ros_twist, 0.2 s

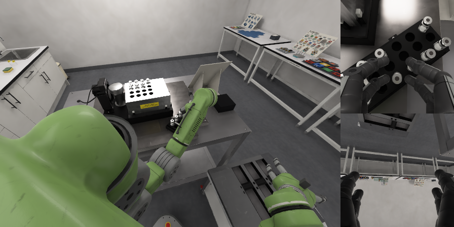R 500 -169 1177, 79 -22 -58, 28 96 0, 126, tips 18 -74 147, 18 74 147, -18 74 147, -18 -74 147. L 568 337 1120, 26 43 -86, 85 -53 -1, 28, tips 18 22 147, 18 -22 146, -18 -21 146, -18 22 147. Base. Head 42 46. Camera 93 54 1683, 52 46 -72, 67 -74 0

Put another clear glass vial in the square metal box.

right_twist: {linear: {x: 0.000, y: 0.000, z: 0.000}, angular: {x: 0.00, y: 0.00, z: 0.00}}
right_gripper: {position: 0.126}
right_thumb: {thumb_x: 0.000, thumb_y: 0.000, thumb_z: 0.000}
right_index: {index_x: 0.000, index_y: 0.000, index_z: 0.000}
right_middle: {middle_x: 0.000, middle_y: 0.000, middle_z: 0.000}
right_ring: {ring_x: 0.000, ring_y: 0.000, ring_z: 0.000}
left_twist: {linear: {x: 0.001, y: 0.001, z: -0.016}, angular: {x: 0.00, y: 0.00, z: 0.00}}
left_gripper: {position: 0.028}
left_thumb: {thumb_x: 0.000, thumb_y: 0.000, thumb_z: 0.000}
left_index: {index_x: 0.000, index_y: 0.000, index_z: 0.000}
left_middle: {middle_x: 0.000, middle_y: 0.000, middle_z: 0.000}
left_ring: {ring_x: 0.000, ring_y: 0.000, ring_z: 0.000}
cmd_vel: {linear: {x: 0.000, y: 0.000}, angular: {z: 0.00}}
head: {pan: 0.00, tilt: 0.00}
